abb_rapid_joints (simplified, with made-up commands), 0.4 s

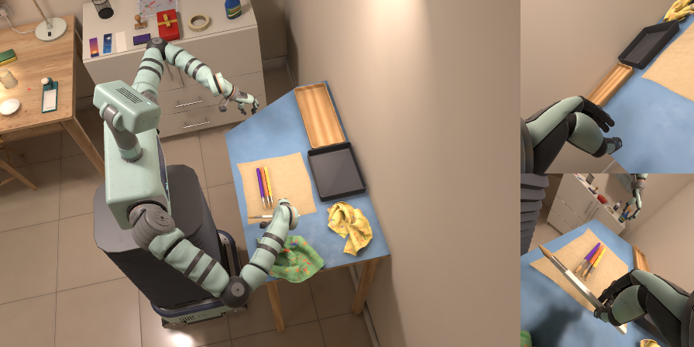R joints 51 56 -52 103 106 -66 -14, 458 -138 69, 0 0 -100, 22 98 0, 7, tips 13 29 105, 18 48 105, 4 48 105. L joints 30 87 -34 132 70 -74 82, 421 310 134, 0 0 -100, -100 1 0, 19, tips 12 -23 104, 17 -55 106, 3 -55 105. Torso joints 283. Base. Camera 356 -901 1616, 3 53 -85, 98 -20 -9
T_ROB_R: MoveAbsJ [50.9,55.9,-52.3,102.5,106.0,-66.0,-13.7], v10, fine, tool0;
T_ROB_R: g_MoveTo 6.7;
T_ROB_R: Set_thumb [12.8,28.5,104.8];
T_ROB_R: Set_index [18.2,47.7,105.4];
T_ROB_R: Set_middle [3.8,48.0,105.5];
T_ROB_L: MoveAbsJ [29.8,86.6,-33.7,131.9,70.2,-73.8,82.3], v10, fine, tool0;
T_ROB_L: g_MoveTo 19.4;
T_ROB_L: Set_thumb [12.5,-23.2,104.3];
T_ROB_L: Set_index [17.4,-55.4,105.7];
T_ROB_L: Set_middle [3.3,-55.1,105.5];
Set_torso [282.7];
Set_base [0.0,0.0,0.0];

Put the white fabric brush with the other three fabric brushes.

T_ROB_R: MoveAbsJ [51.7,55.4,-55.1,111.7,85.3,-62.2,18.1], v100, fine, tool0;
T_ROB_R: g_MoveTo 0.0;
T_ROB_R: Set_thumb [14.1,43.1,99.9];
T_ROB_R: Set_index [17.4,38.9,102.2];
T_ROB_R: Set_middle [4.0,42.2,102.7];
T_ROB_L: g_MoveTo 19.6;
T_ROB_L: Set_thumb [12.7,-23.1,104.3];
T_ROB_L: Set_index [17.3,-55.3,105.7];
T_ROB_L: Set_middle [3.3,-55.1,105.4];
Set_base [0.0,-0.1,0.0];
